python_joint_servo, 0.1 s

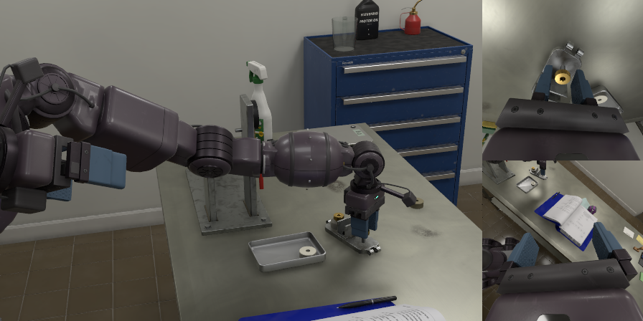R joints 62 51 -29 120 -86 61 -25, 498 -40 499, 21 85 -48, 92 -1 38, 94. L joints 28 51 10 39 -141 86 142, 505 736 51, 1 0 -100, -7 -100 0, 35. Torso joints 360. Camera 1024 -474 800, -53 75 -40, 82 56 -4
right.servo_j([1.086, 0.888, -0.513, 2.095, -1.501, 1.065, -0.439])
right.gripper.move(0.094)
left.servo_j([0.486, 0.893, 0.176, 0.688, -2.461, 1.509, 2.473])
left.gripper.move(0.035)
torso.move(0.360)

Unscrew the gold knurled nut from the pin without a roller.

right.servo_j([1.087, 0.888, -0.513, 2.096, -1.501, 1.065, -0.438])
left.servo_j([0.480, 0.887, 0.193, 0.699, -2.477, 1.518, 2.651])
left.gripper.move(0.040)
